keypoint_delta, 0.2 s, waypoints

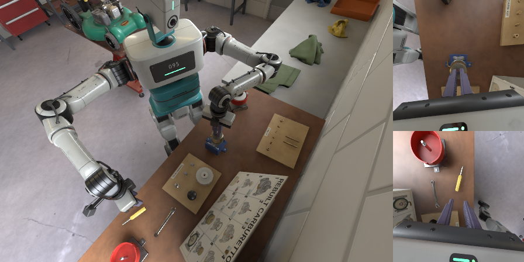R -294 722 123, 0 100 0, -66 0 75, 32. L 45 739 419, 0 100 0, 88 0 -48, 10. Base. Camera 864, -6 86 51, 100 7 0

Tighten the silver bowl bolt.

L500500500508500495491500505 B500500500
